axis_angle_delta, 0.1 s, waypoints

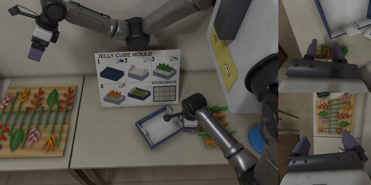R 672 -174 459, 57 24 -78, 17 -97 -17, 94. L 97 -30 114, 0 -1 -100, -6 -100 1, 44. Base. Camera 306 395 960, 0 -59 -81, -100 2 -2

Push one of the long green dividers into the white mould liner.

right position: 0.0 0.0 0.0; rotation: -0.88 0.44 0.17 0.3
left position: -0.8 1.8 0.0; rotation: 0.03 0.02 1.00 11.4
base: 0.0 0.0 0.0
